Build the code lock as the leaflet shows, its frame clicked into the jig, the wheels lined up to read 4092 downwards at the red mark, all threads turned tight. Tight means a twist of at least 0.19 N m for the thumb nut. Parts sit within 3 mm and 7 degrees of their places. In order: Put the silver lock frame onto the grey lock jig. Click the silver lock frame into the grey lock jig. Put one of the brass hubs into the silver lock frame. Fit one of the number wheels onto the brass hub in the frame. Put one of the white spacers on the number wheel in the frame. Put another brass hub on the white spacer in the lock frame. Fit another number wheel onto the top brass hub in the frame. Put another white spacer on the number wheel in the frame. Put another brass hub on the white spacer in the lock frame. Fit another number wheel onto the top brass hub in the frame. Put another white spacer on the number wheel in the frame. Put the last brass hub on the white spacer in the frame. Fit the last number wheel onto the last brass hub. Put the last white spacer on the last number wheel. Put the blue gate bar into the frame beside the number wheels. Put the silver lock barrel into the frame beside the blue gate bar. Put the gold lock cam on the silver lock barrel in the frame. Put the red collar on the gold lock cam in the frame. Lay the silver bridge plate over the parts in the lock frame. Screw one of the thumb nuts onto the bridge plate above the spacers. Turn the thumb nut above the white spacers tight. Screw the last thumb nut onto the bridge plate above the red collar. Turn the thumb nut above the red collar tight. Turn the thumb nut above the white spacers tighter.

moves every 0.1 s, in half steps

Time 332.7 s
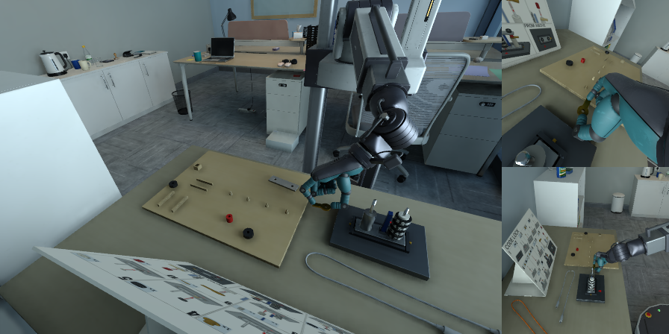C536 R537605346486594468404494527014t517524605i517572605m507533573r492529566l483531559e576553381

R498500498496528498500
R498502500498514498500i500496499r500500498
Rt500503499i500497499m500500502r500501500l501500502
Rm500500503r500500501l500500503
Rm500501504r500500502l500500504
R498496498m500501503
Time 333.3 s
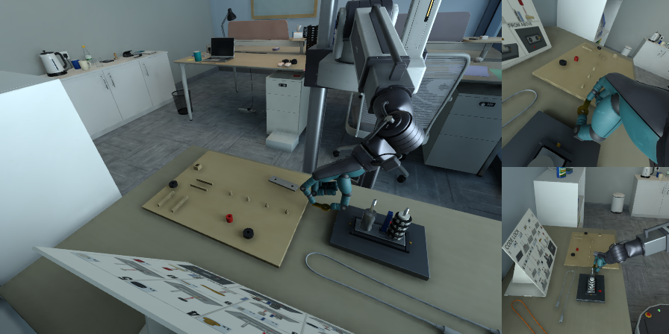C536 R537605346482593468408496539014t517524605i517572605m507533575r492529568l483531561e577553378

R498480496
R498462494502498502500
R497436490504494502500
R497420486504494502500
R497428488504494504500
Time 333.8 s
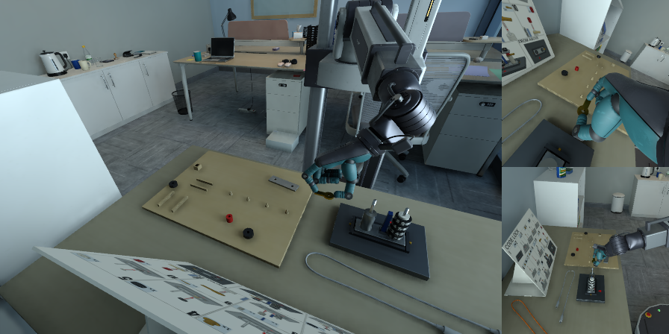C536 R537592344482594469407494536014t517524605i517572605m507534577r492529569l482531562e577542377

R497448490
R498474494m500500501r499500500
hold
hold
R498494498l501500501
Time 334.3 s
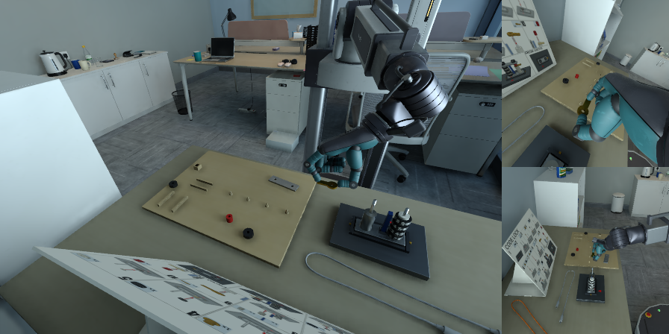C536 R537584342481594470406492534014t517524605i517572605m507534578r492529570l482531562e577537376

R502488498
R508486495
R517488491500500502500
R540496479502500504500
R562502467504500504500
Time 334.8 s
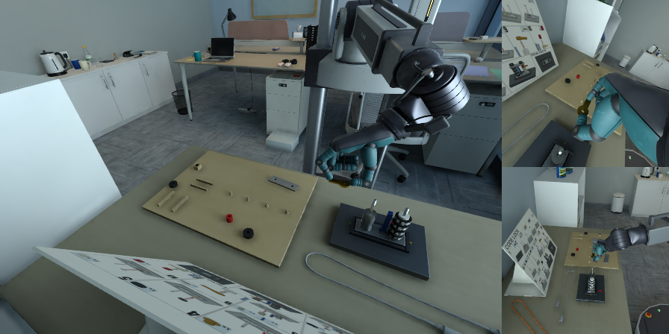C536 R544582339479593471407490534014t517524605i517572605m507534578r492529570l482531563e582535373

R569504461504502504500
R563504465
R542512477502500502500
R515518491i501496498
R502514498r500500499
